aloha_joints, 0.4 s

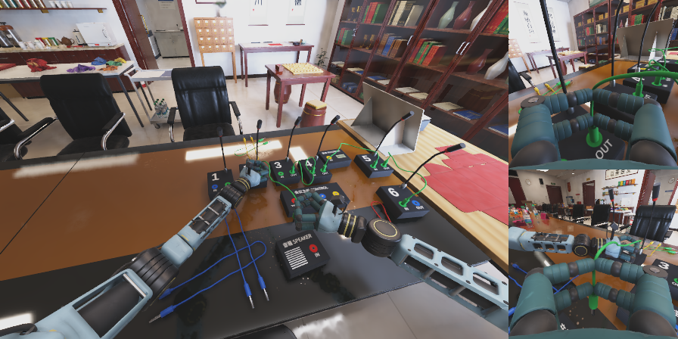R joints -9 68 -21 127 148 -15 -7, 427 -118 173, 53 84 -13, 85 -53 0, 0, tips 19 -5 109, 19 8 109, -19 8 109, -19 -8 109. L joints 34 3 -41 58 12 2 96, 685 -41 103, 84 -54 -6, -54 -83 -9, 0, tips 19 5 109, 19 -7 109, -19 -6 108, -19 6 109. Torso joints 653. Base. Head 0 44. Camera 129 -1 599, 73 -1 -69, -1 -100 0
[0.600, 0.045, -0.716, 1.017, 0.213, 0.035, 1.677, 0.00, 0.019, 0.005, 0.109, 0.019, -0.007, 0.109, -0.019, -0.006, 0.108, -0.019, 0.006, 0.109, -0.162, 1.190, -0.370, 2.221, 2.591, -0.261, -0.121, 0.00, 0.019, -0.005, 0.109, 0.019, 0.008, 0.109, -0.019, 0.008, 0.109, -0.019, -0.008, 0.109, 0.653, 0.000, 0.000, 0.000, -0.008, 0.760]

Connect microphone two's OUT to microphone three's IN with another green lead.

[0.588, 0.049, -0.704, 1.047, 0.215, 0.010, 1.672, 0.00, 0.019, 0.008, 0.107, 0.019, -0.006, 0.105, -0.019, -0.006, 0.105, -0.019, 0.006, 0.106, -0.158, 1.192, -0.371, 2.222, 2.592, -0.260, -0.117, 0.00, 0.019, -0.001, 0.107, 0.019, 0.002, 0.105, -0.019, 0.003, 0.106, -0.019, -0.002, 0.106, 0.652, 0.000, 0.000, 0.000, -0.008, 0.760]
